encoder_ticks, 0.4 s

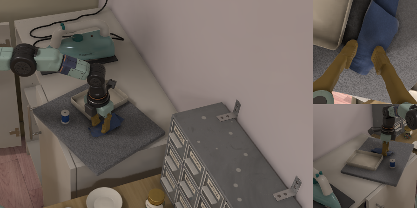R joints 26 78 33 5 65 -48, 462 -177 35, 11 4 -99, 34 -94 0, 26. Torso joints 722. Camera -65 -1219 1233, 42 60 -68, 87 -49 11
2347,2932,2419,2110,2786,1500,26,722

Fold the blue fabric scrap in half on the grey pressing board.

2357,2941,2404,2143,2793,1358,26,722
